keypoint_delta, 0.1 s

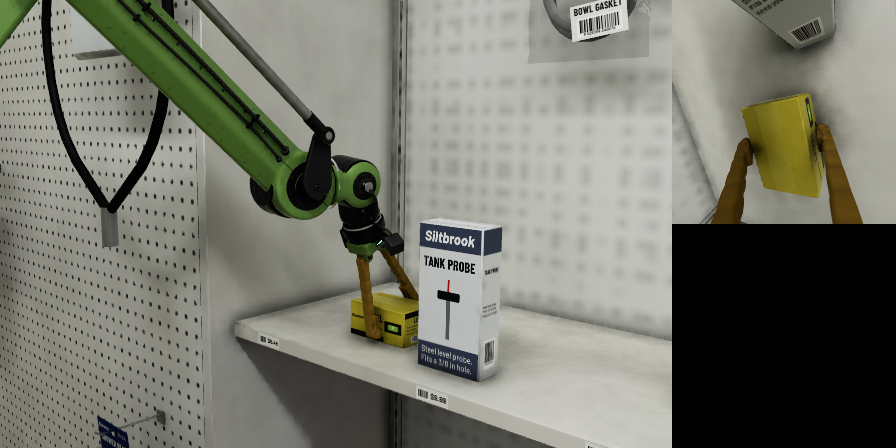R 96 333 1178, 30 91 29, -65 41 -64, 90. Camera 373, 0 15 99, 100 0 0

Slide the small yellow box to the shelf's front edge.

R458500502497502498503498503
